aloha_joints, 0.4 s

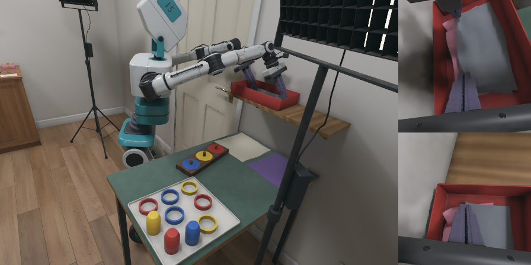R joints 116 6 -113 34 -87 82 84, 726 -220 359, 47 -28 -84, -80 -54 -27, 2. L joints 105 11 -78 72 81 -74 4, 618 -63 360, 51 -36 -78, -80 -54 -27, 2. Torso joints 337. Base. Camera 130 -1280 723, 14 87 -48, 99 -11 8
[1.829, 0.184, -1.359, 1.260, 1.419, -1.294, 0.064, 0.01, 2.022, 0.110, -1.975, 0.591, -1.513, 1.427, 1.474, 0.01, 0.337, 0.000, 0.000, 0.000]

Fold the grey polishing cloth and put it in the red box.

[1.824, 0.191, -1.361, 1.270, 1.411, -1.286, 0.066, 0.12, 2.020, 0.113, -1.974, 0.597, -1.514, 1.419, 1.482, 0.12, 0.337, 0.000, 0.000, -0.001]
